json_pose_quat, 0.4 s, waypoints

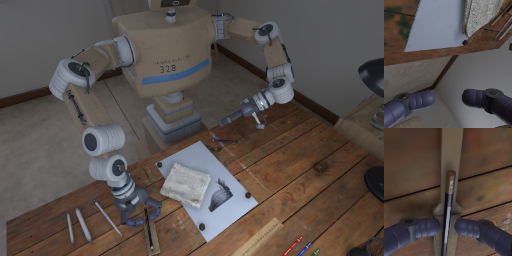R 598 -400 10, 34 16 -93, 21 95 24, 13, tips 0 -16 129, 0 14 131. L 469 -47 137, -34 -76 -56, 51 -65 56, 26, tips 0 22 130, 0 -21 130. Camera 874 -423 663, -59 38 -71, 53 85 1
{"right": {"position": [0.598, -0.400, 0.010], "rotation": [0.160, 0.125, 0.974, 0.103], "gripper": 0.013, "thumb": [0.000, -0.016, 0.129], "index": [0.000, 0.014, 0.131]}, "left": {"position": [0.469, -0.047, 0.137], "rotation": [0.381, 0.866, 0.174, -0.274], "gripper": 0.026, "thumb": [0.000, 0.022, 0.130], "index": [0.000, -0.021, 0.130]}}

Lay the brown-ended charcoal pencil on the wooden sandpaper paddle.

{"right": {"position": [0.598, -0.400, 0.012], "rotation": [0.160, 0.126, 0.974, 0.103], "gripper": 0.025, "thumb": [0.000, -0.022, 0.131], "index": [0.000, 0.019, 0.131]}, "left": {"position": [0.470, -0.047, 0.136], "gripper": 0.027, "index": [0.000, -0.021, 0.131]}}
